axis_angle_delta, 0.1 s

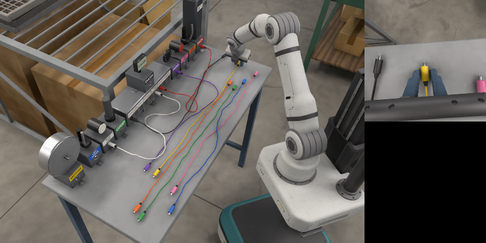R 10 -636 855, -31 -28 -91, -67 74 0, 22. Base. Camera 711 588 1956, -21 -63 -75, -95 31 0

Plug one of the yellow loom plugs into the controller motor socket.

position: 0.0 0.1 0.0; rotation: -0.01 -0.01 -1.00 0.5; gripper: 0.0
base: 0.0 0.0 0.0
